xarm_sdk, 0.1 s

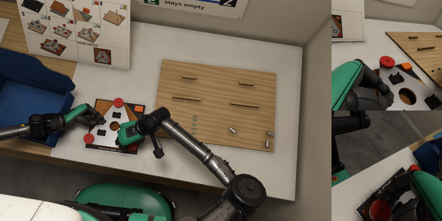R 334 -89 51, 0 -1 -100, -33 94 -1, 30, tips 16 24 124, 24 70 126, 6 68 126, -10 41 57, -21 40 52. L 401 37 43, -19 -77 -61, -97 24 -1, 0, tips 16 -49 122, 17 -56 127, 6 -45 63, -10 -43 56, -22 -42 51. Base. Camera 124 -239 1146, 30 4 -95, 12 -99 0
right.set_servo_cartesian([334.5, -89.5, 51.0, -179.3, -0.4, -160.8])
right.set_gripper_position(268)
right.move_thumb(16.0, 23.6, 124.2)
right.move_index(24.3, 69.6, 125.5)
right.move_middle(6.1, 67.9, 125.8)
right.move_ring(-9.7, 41.3, 57.4)
right.move_little(-21.1, 39.8, 52.2)
left.set_servo_cartesian([400.5, 36.6, 42.9, -179.3, -52.3, -104.6])
left.set_gripper_position(0)
left.move_thumb(15.5, -49.2, 121.5)
left.move_index(17.2, -55.6, 126.6)
left.move_middle(6.3, -44.9, 62.6)
left.move_ring(-10.3, -42.9, 55.8)
left.move_little(-21.9, -41.5, 50.7)
base.move(0.0, 0.0, 0.0)

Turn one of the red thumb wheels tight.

right.set_servo_cartesian([339.3, -92.1, 48.7, -179.3, 0.1, -187.6])
right.set_gripper_position(135)
right.move_thumb(15.5, 34.7, 122.0)
right.move_index(22.6, 60.9, 123.4)
right.move_middle(5.8, 58.1, 122.5)
right.move_ring(-10.2, 42.0, 56.2)
right.move_little(-20.9, 40.3, 51.5)
left.set_servo_cartesian([399.2, 38.6, 31.5, -180.8, -51.5, -103.3])
left.move_thumb(21.2, -82.3, 98.8)
left.move_index(26.9, -9.8, 96.6)
left.move_middle(6.3, -45.0, 62.4)
left.move_ring(-10.4, -43.0, 55.5)
left.move_little(-21.5, -41.6, 50.8)
base.move(0.1, -0.2, 0.0)
